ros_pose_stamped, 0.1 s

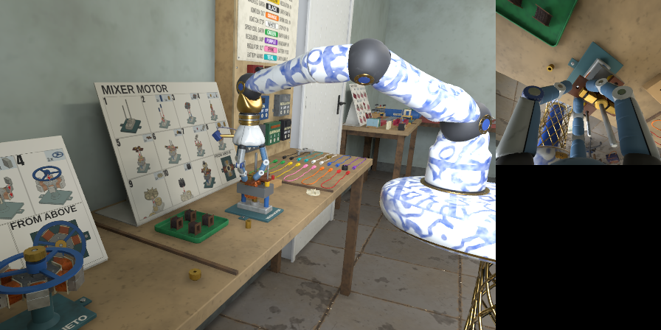R 580 181 130, -1 0 -100, 5 -100 0, 27, tips 0 -20 146, 19 11 147, -19 11 147. Base. Camera 94 1051 412, 47 -85 -25, -87 -49 3
pose: {position: {x: 0.5796, y: 0.1808, z: 0.1296}, orientation: {x: 1.000, y: 0.026, z: -0.004, w: 0.001}}
gripper: {position: 0.0267}
thumb: {thumb_x: 0.0000, thumb_y: -0.0200, thumb_z: 0.1463}
index: {index_x: 0.0193, index_y: 0.0110, index_z: 0.1467}
middle: {middle_x: -0.0190, middle_y: 0.0108, middle_z: 0.1466}
base: {forward: 0.0000, left: 0.0000, turn_left: 0.000}

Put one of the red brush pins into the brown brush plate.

pose: {position: {x: 0.5798, y: 0.1810, z: 0.1423}, orientation: {x: 1.000, y: 0.026, z: -0.004, w: 0.001}}
gripper: {position: 0.0268}
thumb: {thumb_x: 0.0000, thumb_y: -0.0216, thumb_z: 0.1464}
index: {index_x: 0.0188, index_y: 0.0108, index_z: 0.1467}
middle: {middle_x: -0.0185, middle_y: 0.0104, middle_z: 0.1465}
base: {forward: -0.0001, left: 0.0001, turn_left: 0.000}
